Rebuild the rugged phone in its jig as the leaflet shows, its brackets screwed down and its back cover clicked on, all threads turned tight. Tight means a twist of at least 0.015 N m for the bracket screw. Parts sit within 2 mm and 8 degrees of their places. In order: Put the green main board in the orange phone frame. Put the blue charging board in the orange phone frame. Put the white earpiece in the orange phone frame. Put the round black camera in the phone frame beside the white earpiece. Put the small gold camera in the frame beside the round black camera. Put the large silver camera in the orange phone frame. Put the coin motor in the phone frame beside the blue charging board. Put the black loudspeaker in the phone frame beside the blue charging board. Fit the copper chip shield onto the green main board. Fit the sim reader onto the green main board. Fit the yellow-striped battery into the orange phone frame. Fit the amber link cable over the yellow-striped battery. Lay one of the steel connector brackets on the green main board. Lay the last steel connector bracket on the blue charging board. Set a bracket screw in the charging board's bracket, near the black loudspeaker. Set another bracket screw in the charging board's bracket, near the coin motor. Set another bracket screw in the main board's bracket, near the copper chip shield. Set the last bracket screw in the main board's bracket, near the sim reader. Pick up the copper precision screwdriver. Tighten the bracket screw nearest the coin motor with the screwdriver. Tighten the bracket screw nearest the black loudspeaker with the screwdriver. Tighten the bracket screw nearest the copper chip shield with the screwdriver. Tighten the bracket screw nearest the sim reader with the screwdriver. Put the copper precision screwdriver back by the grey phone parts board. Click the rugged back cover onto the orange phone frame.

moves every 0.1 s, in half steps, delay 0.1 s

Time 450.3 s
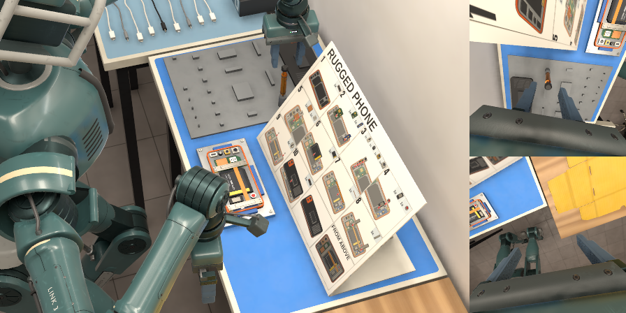C552 R494781407500600500514500401110e456756350 L536804550500600500402500480044e471762586

hold
hold
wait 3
L497512501499500497482
L495530502
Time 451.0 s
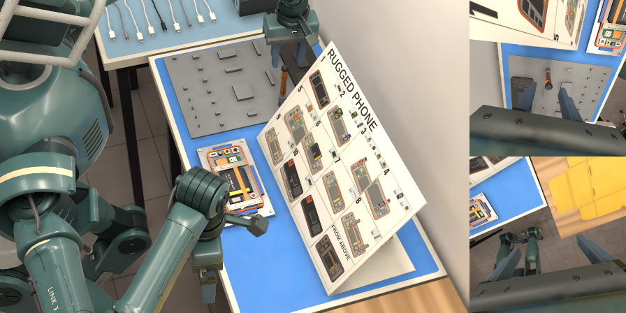C552 R494781407500600500514500401110e456756350 L536804550500600500402501480044e471762586

L496556500499498497500
L498576499
L500580500500500500500
L502570501e502524496
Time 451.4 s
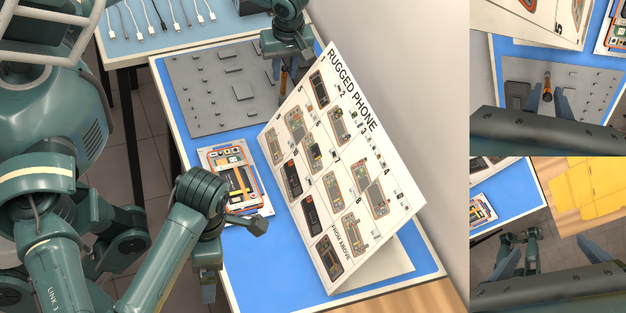C552 R494781407500600500514500401110e456756350 L535817550502600500402502480026e469767587

L503550499
L501534498
L500522500
L500512500
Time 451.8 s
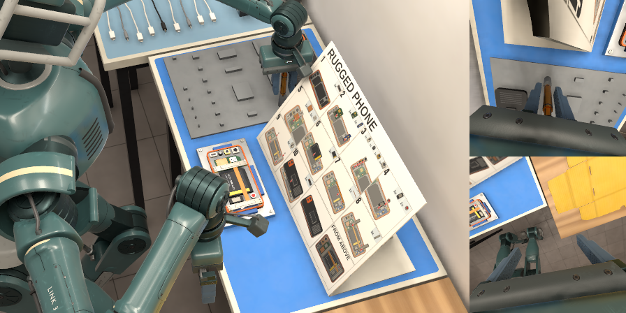C552 R494781407500600500514500401110e456756350 L536828550502600500402502480026e469772587

L500506500
hold
L500502500500500500474
hold
hold
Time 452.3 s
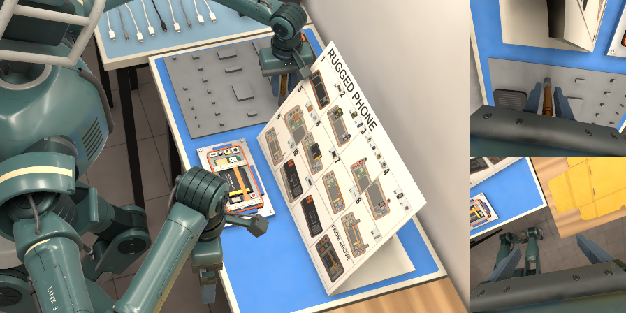C552 R494781407500600500514500401110e456756350 L536828550502600500402502480026e469772587

hold
hold
hold
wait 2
L500492500
